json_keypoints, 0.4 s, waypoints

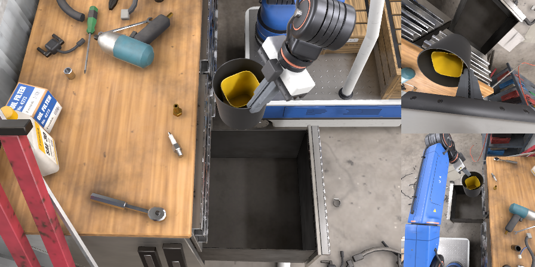R 410 663 814, 41 12 -90, -43 90 -7, 2. Camera 446 1126 1658, 9 -42 -90, -100 -4 -8
{"arm": {"points": [361.5, 648.6, 922.3, 415.2, 653.2, 814.5, 405.8, 673.0, 812.9]}}

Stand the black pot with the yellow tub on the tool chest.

{"arm": {"points": [423.7, 647.6, 994.7, 476.4, 658.6, 887.0, 465.9, 675.6, 885.5]}}
